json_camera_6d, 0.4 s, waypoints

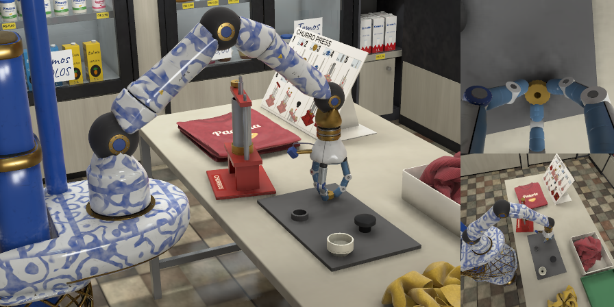R 246 98 1931, 3 93 38, 41 -36 84, 26, tips 0 -21 146, 18 11 146, -18 10 146. Camera 851, -4 -93 -37
{"arm": {"position": [0.246, 0.098, 1.931], "rotation": [-0.911, -0.126, 0.393, 0.411, -0.356, 0.839], "gripper": 0.026, "thumb": [0.000, -0.021, 0.146], "index": [0.018, 0.011, 0.146], "middle": [-0.018, 0.010, 0.146]}}

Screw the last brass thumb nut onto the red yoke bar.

{"arm": {"position": [0.245, 0.077, 1.924], "rotation": [-0.954, -0.082, 0.288, 0.297, -0.369, 0.881], "gripper": 0.011, "thumb": [0.000, -0.008, 0.140], "index": [0.001, 0.001, 0.136], "middle": [0.000, 0.000, 0.137]}}
